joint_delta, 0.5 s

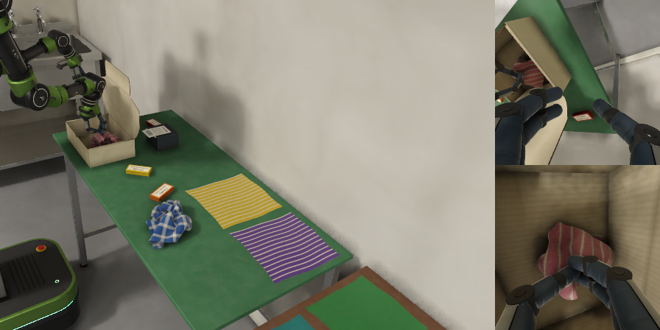R joints -31 11 75 11 -104 31, 470 5 76, 32 0 -95, 95 0 32, 0, tips 0 -6 141, 12 -4 144, -12 2 146. L joints 15 -4 110 -2 -75 -129, 503 271 202, 18 -44 -88, 56 78 -27, 36, tips 0 28 146, 12 -26 147, -12 -25 146. Torso joints 842. Base. Camera -137 -1827 1071, 54 66 -52, 80 -59 9

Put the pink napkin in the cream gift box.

R503513441526501493500t500520488i500485491m500480488 L416469537408521367499t500499499i500500499m500499500 B500500500
